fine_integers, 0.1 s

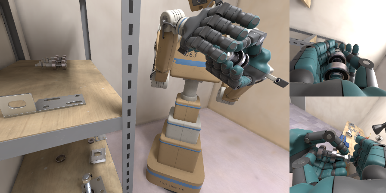R 602 45 634, 60 74 -32, 79 -46 40, 121, tips 0 -79 181, 43 68 183, 14 68 183, -14 68 183, -43 68 183. L 613 34 621, 77 -60 20, 5 38 92, 20, tips 0 26 177, 43 -20 184, 14 -20 184, -14 -20 184, -43 -20 184. Camera 1021 -76 648, -88 -25 -40, -30 95 7
60204,4454,63402,-18523,-14560,-16543,12057,0,-7869,18099,4273,6768,18343,1424,6766,18343,-1424,6766,18343,-4273,6774,18342,61309,3418,62141,11233,8063,4764,2017,0,2643,17725,4273,-1953,18410,1424,-1956,18411,-1424,-1953,18410,-4273,-1952,18409

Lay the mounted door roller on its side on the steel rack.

60125,4509,63445,-18518,-14523,-16535,10370,0,-5523,18347,4273,5727,18445,1424,5724,18446,-1424,5675,18445,-4273,5683,18445,61431,3317,62212,11282,8086,4759,2366,0,2892,17724,4273,-2067,18390,1424,-2071,18391,-1424,-2067,18390,-4273,-2151,18358
